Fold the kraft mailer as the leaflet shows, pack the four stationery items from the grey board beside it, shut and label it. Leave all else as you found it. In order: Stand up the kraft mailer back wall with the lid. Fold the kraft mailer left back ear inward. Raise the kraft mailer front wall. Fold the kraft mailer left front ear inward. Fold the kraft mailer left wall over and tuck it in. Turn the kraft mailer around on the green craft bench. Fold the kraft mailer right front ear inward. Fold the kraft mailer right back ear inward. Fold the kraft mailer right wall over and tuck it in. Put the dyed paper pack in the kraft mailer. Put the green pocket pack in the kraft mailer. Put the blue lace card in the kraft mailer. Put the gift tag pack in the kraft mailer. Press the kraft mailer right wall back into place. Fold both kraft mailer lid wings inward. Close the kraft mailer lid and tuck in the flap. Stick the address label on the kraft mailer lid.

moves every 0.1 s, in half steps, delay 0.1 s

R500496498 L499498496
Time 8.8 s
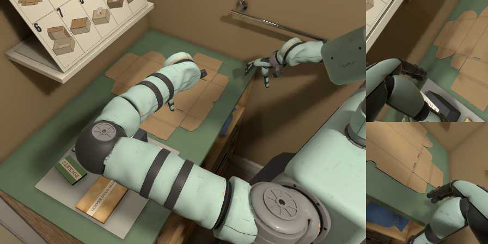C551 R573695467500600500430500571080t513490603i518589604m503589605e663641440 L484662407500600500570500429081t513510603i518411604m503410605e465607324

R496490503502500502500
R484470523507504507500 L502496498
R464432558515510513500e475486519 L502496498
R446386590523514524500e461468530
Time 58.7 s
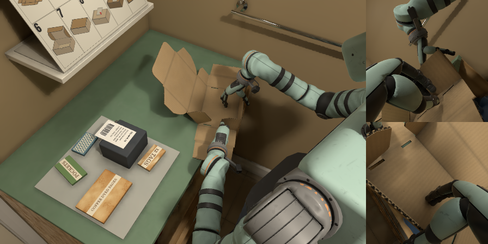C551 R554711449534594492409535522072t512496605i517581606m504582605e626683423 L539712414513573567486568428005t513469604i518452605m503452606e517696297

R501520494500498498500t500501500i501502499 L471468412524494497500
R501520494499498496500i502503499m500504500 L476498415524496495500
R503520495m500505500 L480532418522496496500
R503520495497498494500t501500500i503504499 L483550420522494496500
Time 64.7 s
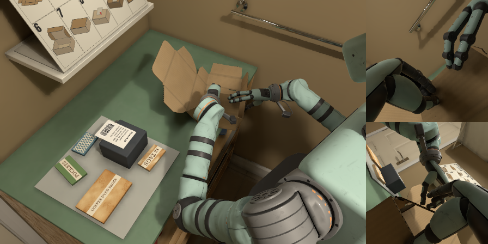C551 R552696434430571506430432478080t513489603i518589604m504590605e654695394 L529690436507588546487547413005t513469604i517452605m503452605e507686327

R489500506481508475500
hold
Li500500501
hold
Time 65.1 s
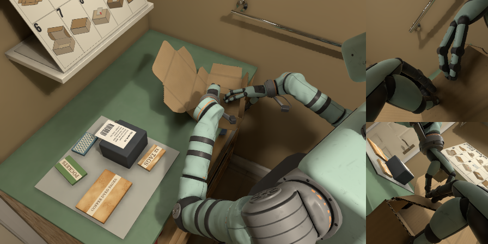C551 R550697435441581500420442488080t513489603i518589604m504590605e654692403 L529690436507588546487547413005t513469604i518452605m503452605e507686327

hold
Li500499500
R501496496
R500496492
R500496492
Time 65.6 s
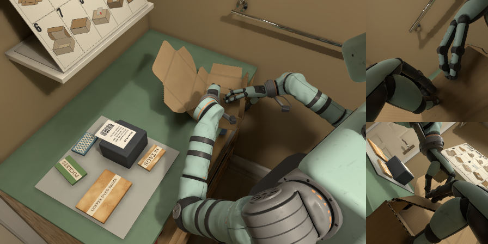C551 R550697435441581500420442488080t513489603i518589604m504590605e654692403 L529690436507588546487547413005t513469604i518452606m503452605e507686327

hold
hold
L493488473
L482480448500500498500t500503500i501496499m500497500
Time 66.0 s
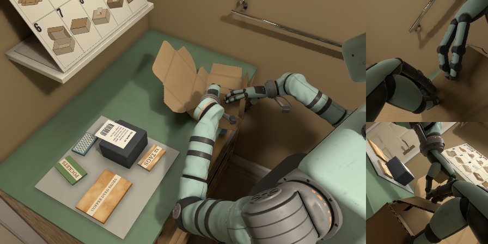C551 R550697434441581500420442488080t513489603i518589604m504590605e655692402 L529690435507588546487547413005t513469604i518452606m503452605e507686327

L473488446503492481500t500509500i500490499m500491500
L470504451503486463500t500514500i500486500m500486500
L467516455503480451500t500517500i500484500m500486500
L466524460504478444500t500518500i500484500m500484500
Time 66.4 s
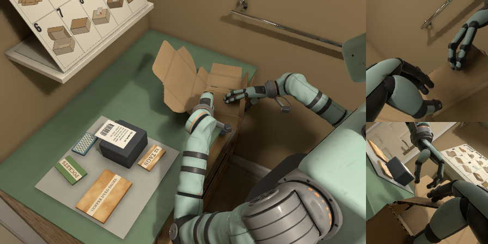C551 R550697434441581500420441488080t513489603i518589604m504591605e655692402 L524689425517586548499549413021t513477604i518443605m503444605e505689316

Rm499498501 L468526461503478442500t500518500i500483500m500482500
L468526459503476442500t500518500i500482500m500481500
L468526459505476442500t500513500i500490500m500486500
L467528464505476442500i500494500
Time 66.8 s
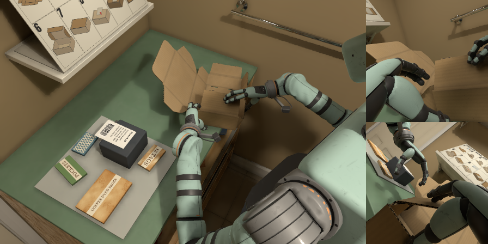C551 R550697434441581500420441488080t513489603i518589604m504591605e655692403 L517695416545569556538542418071t512502605i518418605m503419605e511694303

Rm499497500 L465532478503478442500
L464534493504478444500
L463536497504476444500
L468536502504478444500e525508503
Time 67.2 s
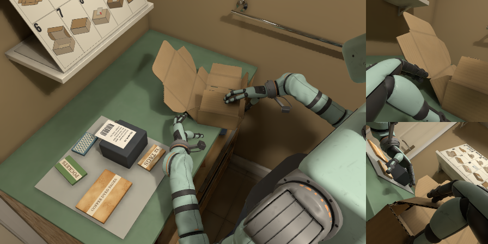C551 R550697434441581500420441488080t513489603i518589604m503590605e655692403 L510701412559547565563524426079t512507604i518415605m503415605e515696295

Rm500498501 L479528518504482456500
L493518538503488471500
L507510558499494486500
L516504570e489492561
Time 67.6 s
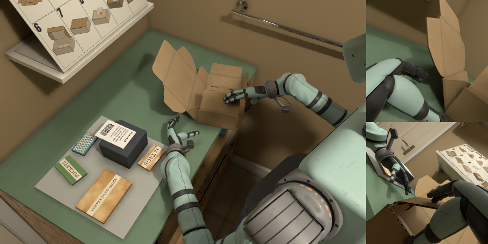C551 R550697434441581500420442488080t513489603i518589604m503590605e655692402 L506707418562524575577500436079t512507604i518415606m503415605e519697300

L525500565e482488552
L531498547500498502500e493492538
Rm500497500 L531496523e506498519
L525496501e513504504
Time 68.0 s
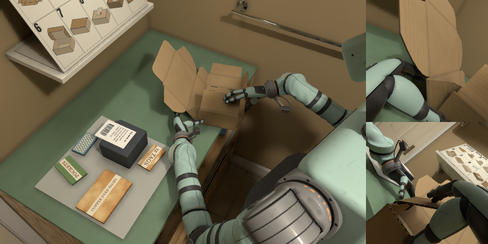C551 R550697434441581500420441488080t513489603i518589604m503590605e655692402 L511707431562524575577500437079t512507604i518415606m503415605e517695311

L521496494
R498498498 L519496494
R490498502498502498500 L519494494
R481498506495504495500 L519494494
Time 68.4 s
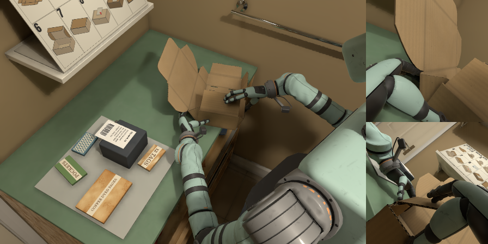C551 R550697434441581500420442488080t513489603i518589604m504589605e654692403 L516707431561524575578500437079t512507604i518415606m503415605e521696311

R475498507495504493500e472502512 L519492494
R475496507493504493500m500499501 L517492495
R475496507493504495500 Li499502500
R474498505495506495500t500503501m499500501 L504496497i499503500
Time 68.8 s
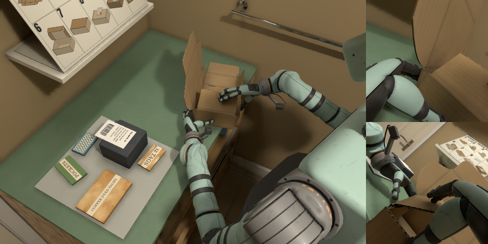C551 R546697436444583498417444493080t513488603i518589604m504588605e649692405 L519706430561524575578500437080t512507604i518413605m503415605e526698310

R474498505495506495500m499500500
R474498505495504495500 Li500504501
R484498503t501505502 Li500505501
Rm498499500 Lm501501500
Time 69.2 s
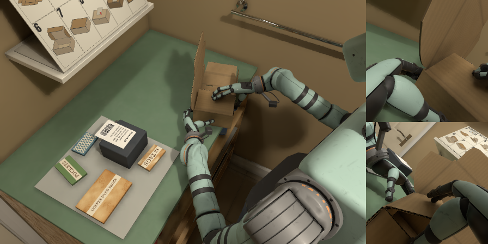C551 R540697437448585496415448498080t512487602i518589604m504589605e644692408 L520706430561524575578500437080t512506604i518413604m503414605e526698310

Li500505502
Rt500506502
R500498500498500498500m498499500
R501500504495502495500t500506502 L506498499i500506502
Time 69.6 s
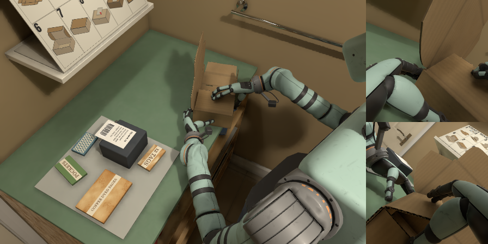C551 R540697437448585496415448498080t513488603i518589604m504590605e643692409 L519706430561524575578500437080t512506604i518413605m504414605e526698310

R500500508492502491500t501506502 L508498500500498500500
R498502509485506487500t501506502 Lm500501500
R495506507478508480500 Li499506501
R493508505475508474500t501506502 L502498500
